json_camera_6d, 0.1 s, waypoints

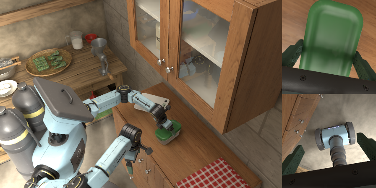R -31 318 1293, 5 73 68, -26 67 -69, 110. L 168 222 1699, 36 59 73, 64 41 -65, 97. Camera 1402, -5 -73 -68
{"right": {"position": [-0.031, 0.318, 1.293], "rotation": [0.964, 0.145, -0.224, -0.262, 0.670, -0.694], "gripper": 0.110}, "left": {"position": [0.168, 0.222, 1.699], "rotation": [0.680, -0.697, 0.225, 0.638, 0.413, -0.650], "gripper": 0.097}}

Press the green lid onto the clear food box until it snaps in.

{"right": {"position": [-0.031, 0.317, 1.292], "rotation": [0.964, 0.145, -0.224, -0.262, 0.670, -0.694], "gripper": 0.110}, "left": {"position": [0.170, 0.226, 1.698], "rotation": [0.693, -0.688, 0.216, 0.643, 0.456, -0.615], "gripper": 0.087}}
